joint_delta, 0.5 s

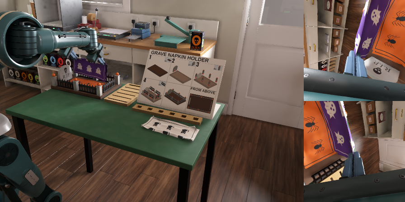R joints 82 6 -99 49 54 -51 -30, 717 -52 164, 66 -1 -76, 76 0 66, 2. L joints 80 21 -95 61 51 -50 -33, 716 147 166, 66 1 -75, -75 0 -66, 2. Torso joints 460. Base. Camera -550 -964 634, 82 38 -42, 43 -90 2

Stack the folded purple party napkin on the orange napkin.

R485494497485490514504498 L483493497487485515509498 B500500500
